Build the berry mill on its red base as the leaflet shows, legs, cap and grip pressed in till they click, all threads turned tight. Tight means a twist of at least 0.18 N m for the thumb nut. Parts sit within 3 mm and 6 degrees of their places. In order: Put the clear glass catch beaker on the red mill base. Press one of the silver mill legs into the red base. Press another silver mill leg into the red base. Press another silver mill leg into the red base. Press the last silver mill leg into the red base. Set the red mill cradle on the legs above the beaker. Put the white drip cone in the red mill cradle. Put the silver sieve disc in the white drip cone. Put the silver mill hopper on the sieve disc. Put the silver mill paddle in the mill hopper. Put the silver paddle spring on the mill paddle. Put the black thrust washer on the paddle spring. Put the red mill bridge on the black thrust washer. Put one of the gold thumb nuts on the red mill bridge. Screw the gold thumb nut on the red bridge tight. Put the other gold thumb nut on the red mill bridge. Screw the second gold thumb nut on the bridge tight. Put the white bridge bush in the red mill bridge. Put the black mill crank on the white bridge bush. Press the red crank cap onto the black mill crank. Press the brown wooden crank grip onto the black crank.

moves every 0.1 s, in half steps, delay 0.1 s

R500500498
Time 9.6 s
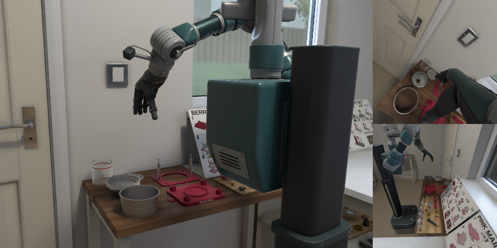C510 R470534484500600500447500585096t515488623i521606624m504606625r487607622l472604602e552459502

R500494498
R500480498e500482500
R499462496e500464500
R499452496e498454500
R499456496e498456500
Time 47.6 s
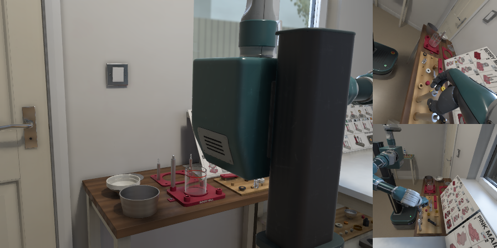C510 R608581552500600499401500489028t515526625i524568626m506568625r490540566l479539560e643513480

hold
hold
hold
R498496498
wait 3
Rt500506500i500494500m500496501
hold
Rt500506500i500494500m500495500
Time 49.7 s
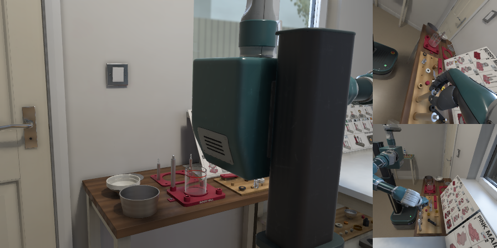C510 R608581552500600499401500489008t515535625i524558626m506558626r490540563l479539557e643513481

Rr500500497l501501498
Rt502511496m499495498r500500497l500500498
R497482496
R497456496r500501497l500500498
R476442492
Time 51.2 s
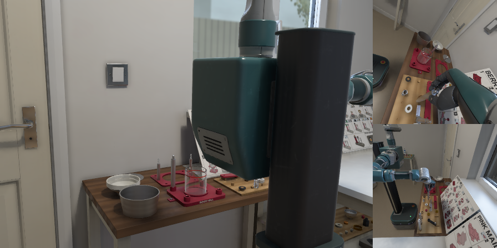C510 R563569543501600499401501489007t515536624i525557626m506558625r490543556l478542551e638515488

R384492474
R384492474
R384492474e446488557
R391498475e440480556
R399504478
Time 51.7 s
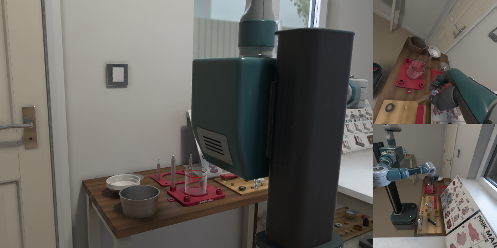C510 R534567537501600499401501489007t515536624i525557626m506558625r490543556l478542551e627517501

R424524480
R458540489
R485540494
hold
hold
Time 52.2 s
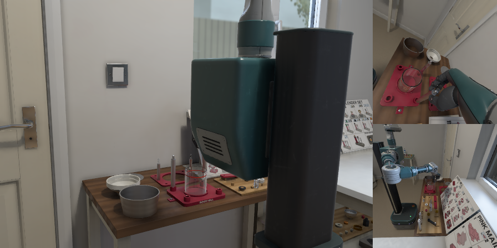C510 R518574534501600499401501489007t515536624i525557626m506558625r490543556l478542551e616518509

Ri497490496
hold
hold
hold
hold
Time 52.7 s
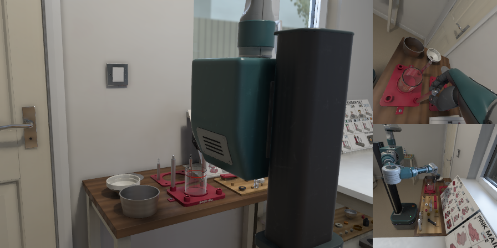C510 R518574534501600499401501489007t515536624i524557626m506557625r490543556l478542551e616518509

R502506498499498506500
R504510499498498512500
R504508501498500511500
R502502500
R500504498
R499508496500500500500
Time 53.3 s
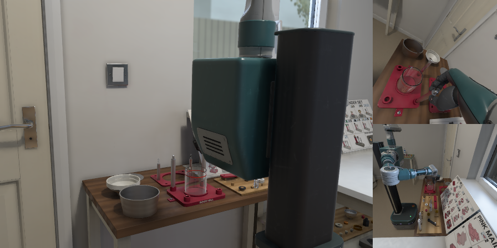C510 R518576535495600498401494488007t515536624i524557626m506557625r490543556l478542551e618519508

R500508498
R500508498
hold
hold
R497498496
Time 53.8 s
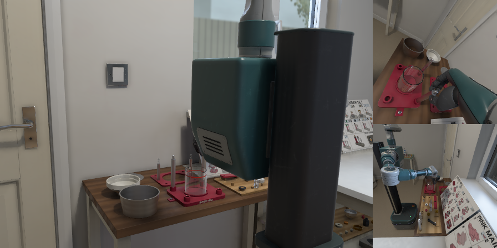C510 R518578535495600498401494488007t515536624i524557626m506557625r490543556l478542551e618520508

hold
hold
R500502498t503521492i497487495m500492496
R500508498t504526489i497485493m500489494
R500510498i497484493
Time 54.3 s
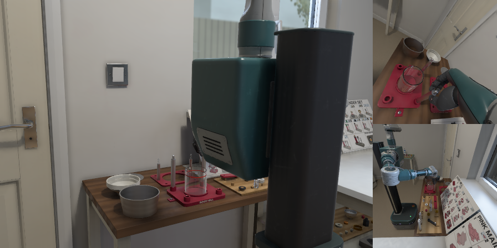C510 R518578535495600498401494488007t515536624i524557626m506557625r490543556l478542551e618520508

R499510496
R499512496
R499514496
R500518498
R500522498
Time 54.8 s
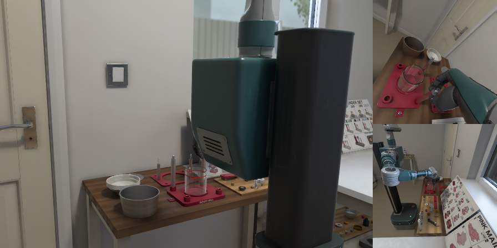C510 R518580535494600498401494488006t515536624i525557625m507557625r490543556l478542551e618521508

R502524498
R501524496t503526489i496487495
hold
R501524496
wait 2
R501514496
R501504496
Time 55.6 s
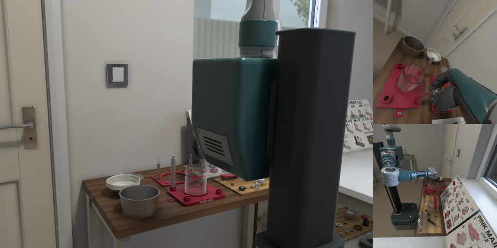C510 R518581535493600499401493488006t514537624i525557625m507558625r490543556l478542551e618521508

R500498498
R499492496
hold
hold
hold
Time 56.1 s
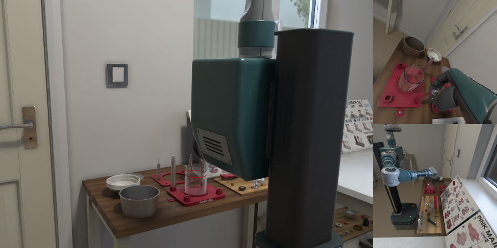C510 R518580534495600498401494488006t514537624i525557626m507558625r490543556l478542551e618521508

Rt502513495i498493497m499494497
Rt501500500i500499500m500499500
Rt500499500i500501500m500501500
Rt500499500i500502500m500502500
R500496498t500499500i500502500m500503500
Rt500499500i500503500m500503500
Rt500492500i499508500m500508500r500499504l501498502
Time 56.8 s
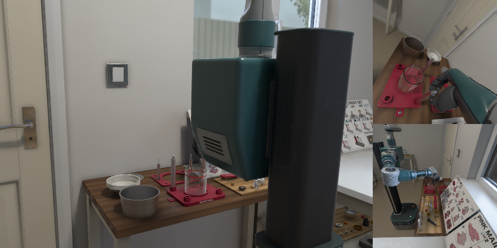C510 R518579534494600498401494488012t514533624i525560626m507560625r490543556l478542551e618521508

Rl500499502
Rt501494500r500498507l501498506
Rl500500504
Rr500500504l500499503
Rr500500502l500500502
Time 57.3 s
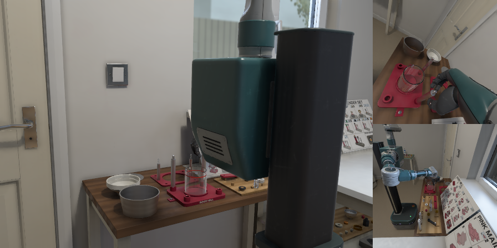C510 R518579535495600498401494488027t515526624i524567626m507568625r490541562l479540556e618521508

Rr500500502
Rl500500502
Rr500500502
hold
R502480498
R504444499l501499501e508478497
R527428504
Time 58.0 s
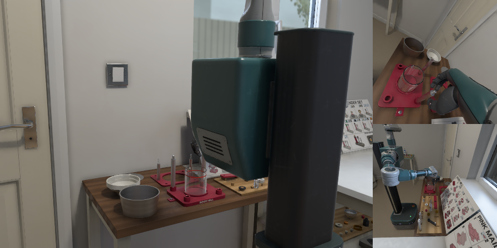C510 R519577535495600498401494488027t515526624i524568626m507568625r490541566l478540559e618521508

R565444512
R596472519500500498500
R609488523
R609496523502500498500
R609498523
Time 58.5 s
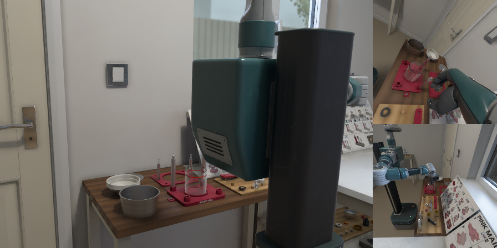C510 R538567539495600498401495488027t515526624i524568626m507568625r490541566l479539560e629516499

R609496523499500496500
R611496525499500496500
R611498525
R611498523502500498500
R609498523501500496500
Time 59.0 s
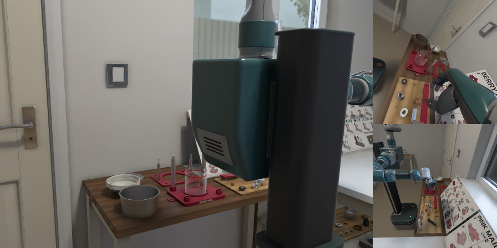C510 R566567546496600499401496488027t515526624i524568626m507568625r490541566l479539560e638515488

R609496523
R609496525
R611498525499500496500
R611498523
R609498523
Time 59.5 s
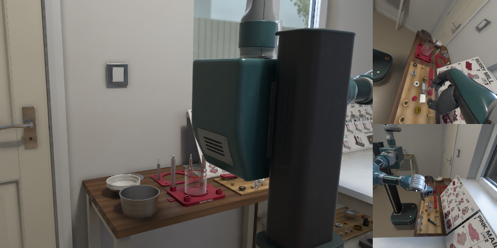C510 R595566553498600499401498488027t515526624i524568626m507568625r490541566l479539560e642513482

R605502522502500498500
R596512519
R571526513
R539540506499500496500
R512538502
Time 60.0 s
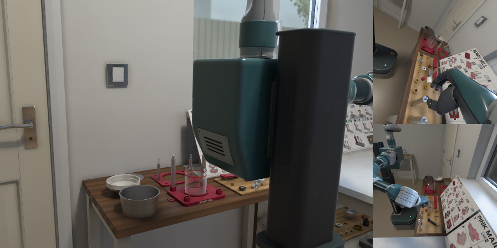C510 R618570558499600499401498488027t515526624i524568626m507568625r490541566l479539560e641514484

R502520498
hold
R499498496
hold
hold
hold
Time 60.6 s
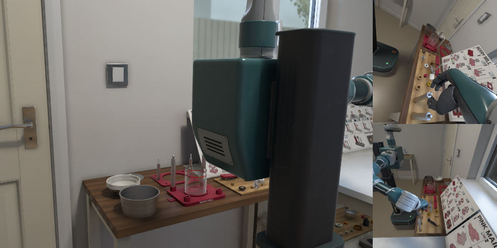C510 R619574558500600499401500488027t515526624i524568626m507568625r490541566l479539560e640515485

hold
R497514496502500502500
R497528496
R499534496
R500528498
R500516498
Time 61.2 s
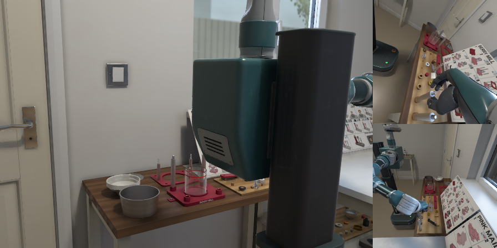C510 R619579558499600500401499488027t515526624i524568626m507568625r490541566l479539560e640515485

hold
hold
hold
R497498496t500505500i500493500m500495500
hold
Rt500505500i500493500m500495500
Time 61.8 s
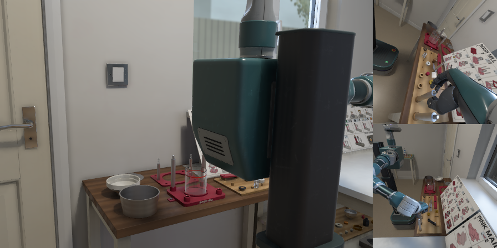C510 R619581558499600500401499488023t515528624i524565626m507566626r490541566l479539560e640515485

Rt500505500i500493499m500494500
Rt500504500i500493500m500495500
Rt500504500i500493500m500494500
Rt500500499i499499500m500494500
Rm500494500
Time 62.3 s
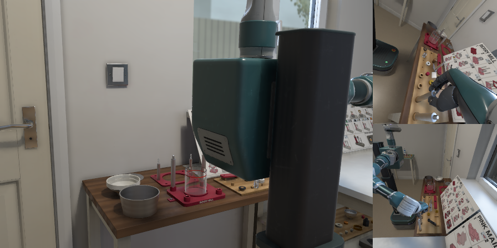C510 R619581558499600500401499488010t515532625i525556627m507558626r490541566l479539560e640515485

Rt500507498i499495498m500499498r500500499
Rt501513497i499492498m499498498r500500497l500500498
Rt501515497i499492498l501500497
Rt501513497m499496498r500500497
Rt502511497i498491497m500496498r500500497l501501497
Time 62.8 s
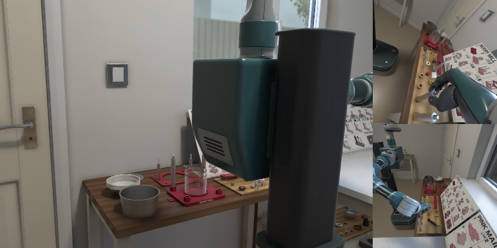C510 R619581558499600500401499488008t515534624i525556626m506557625r490541564l479539558e640515485

hold
Rr500500497l500500498
Rt502512496r500500497l500500498
Rl500500498
Ri497491496r500501497l500501498
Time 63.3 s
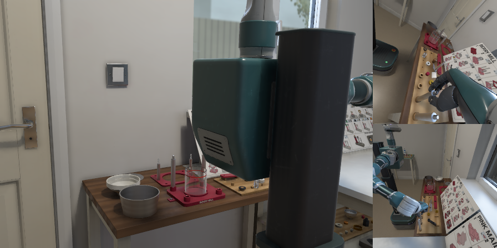C510 R619581558499600500401499488007t514534624i525555626m506556625r491541560l479539554e640515485

R499484496t503513496i497490496m500496498l500501498
R497460496r499501498
R482442487r499501498l500501499
R451442471502498500500t503514496l500501499
R424454457t503515495i497489496m500495498r500501499
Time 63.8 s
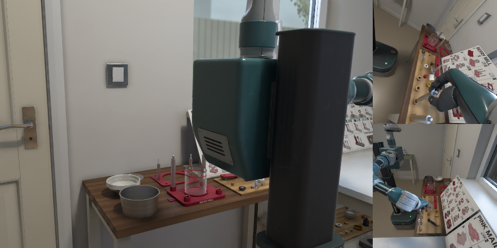C510 R616573557499600500401499488007t515534624i525555626m506556625r490542557l479541552e641514484

R409468450500496500500r500501499
R402478447
R400482447500496500500m499495498
R400484445
R402482445500496500500
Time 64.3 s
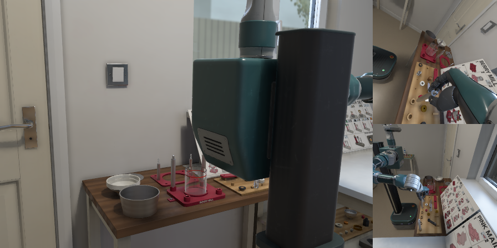C510 R593567545500600501401500485007t515534624i525555626m506556625r490543556l478541551e645511476

R402482445t504515495i496488495
R400482447500496502500
R400482447
R402482445500496502500
R402482445
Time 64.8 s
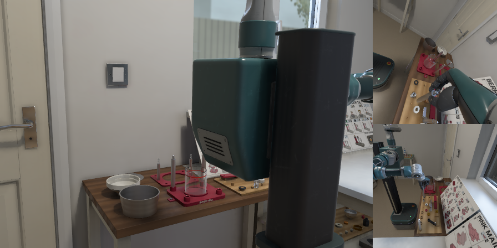C510 R569563532500600501402500483007t515534624i524555626m506556625r490543556l478541551e645511477

R400482445
R400482447500498500500
R402482447498496500500
R402482447500496502500
R402482445500496502500e457510558
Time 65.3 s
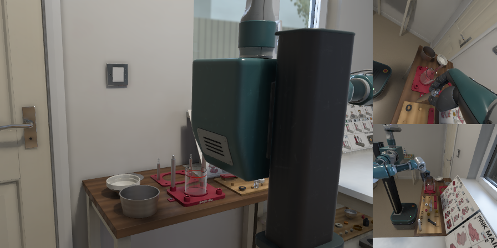C510 R544558519501600500402501480007t515534624i524555626m506556625r490543556l478541551e639514487

R402482445e449506563
R400482445500496500500
R400484445
R402486445500496502500
R407504448i497487495m500497499
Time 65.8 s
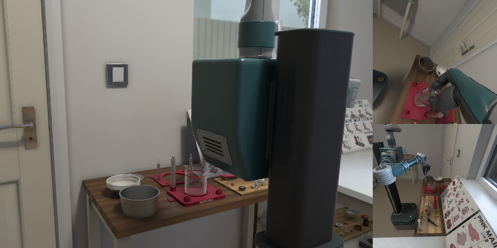C510 R519554506501600501403501477007t515534624i524555626m506555625r490543556l478541551e624517504

R413530451
R433558462500498500500e439522534
R460576476
R482578489
R495568493
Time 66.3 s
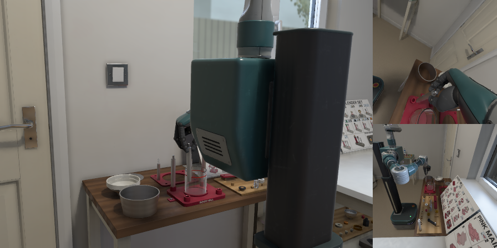C510 R502566497501600501403501475007t515534624i525555626m506556625r490543556l478541551e606522515

R499546496
R499522496
hold
hold
hold
hold
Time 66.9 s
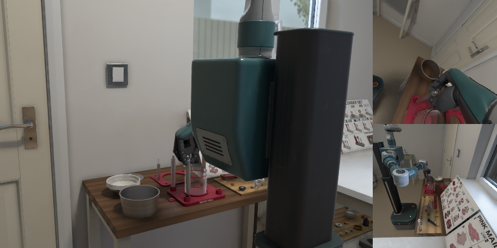C510 R502574497500600501403500475007t515534624i525555626m506556625r490543556l478541551e606527515

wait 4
R500500498
Rt505514496i496486495
hold
hold
R500506498497500505500
R500510500495500507500
R500508502497500507500
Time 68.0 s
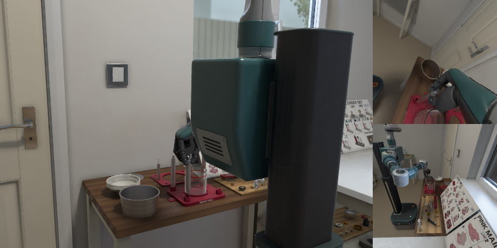C510 R502575497499600500403499475007t516533625i524555627m506555625r490543556l478541551e606527514

R498502500
R498504498
R497508496
R499510496t503516495i497487494m500498499
R501512496
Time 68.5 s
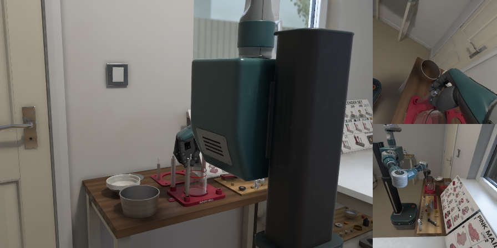C510 R502576497496600499403496475007t516533625i524555627m506555625r490543556l478541551e608528513

R502512498
R500510498498500498500
hold
R500510498
hold
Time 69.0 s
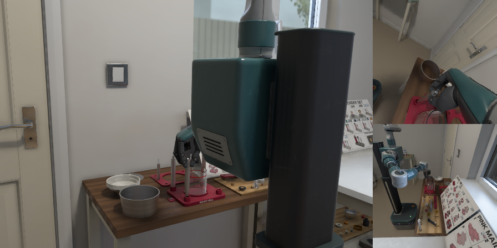C510 R502577497496600498403496475007t515534624i524555626m506555625r490543556l478541551e608528513

R502504498
R502492498
R502488498t503514496
R499490496
hold
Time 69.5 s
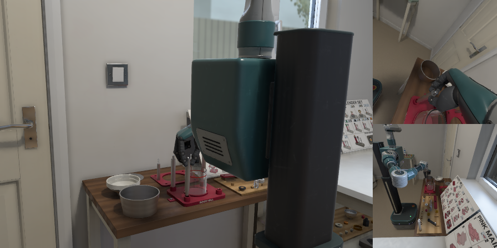C510 R502575497497600498403496475007t515533624i524555626m506555625r490543556l478541551e608528513

hold
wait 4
R498502498500500498500
R495504497
R495504497498500498500
Rt502515495
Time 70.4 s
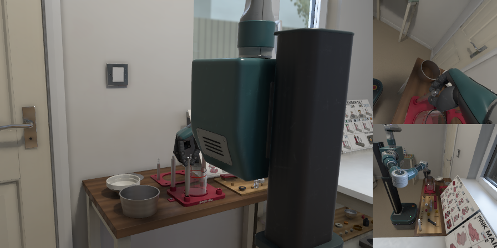C510 R502576497497600498403497475007t515533625i524555626m506555625r490543556l478541551e607528514

R500504498
R500506498
R500510498
R499508496
R499506496
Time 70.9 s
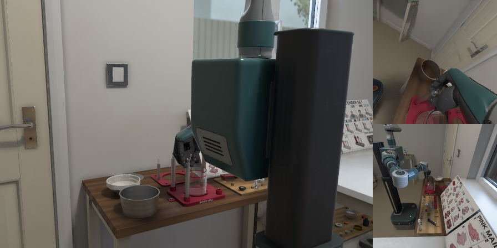C510 R502577497498600497403497475007t515534624i524555626m506556625r490543556l478541551e607529514

hold
hold
hold
R500502498t504522492i496483493m500494497
R500508498t505526489i496481491m500492496
R500510498t505527489i496480491
